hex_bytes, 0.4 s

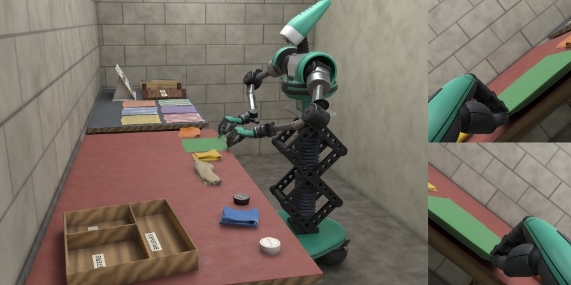R 43 610 2289, -59 77 -24, -71 -64 -29, 0, tips 14 42 125, 22 49 125, 2 47 125, -12 47 122, -27 49 110. L 81 612 2088, -64 77 3, 77 64 -5, 0, tips 15 -41 125, 20 -52 126, 4 -49 126, -13 -47 122, -28 -49 109. Base. Camera 641, 0 28 96, 100 0 0

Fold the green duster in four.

7DD93D79B8E385C7D0FFF8008008008008008008008008008008008008008008007D36C078371883F82DFFF800800800800800800800800800800800800800800800800800800
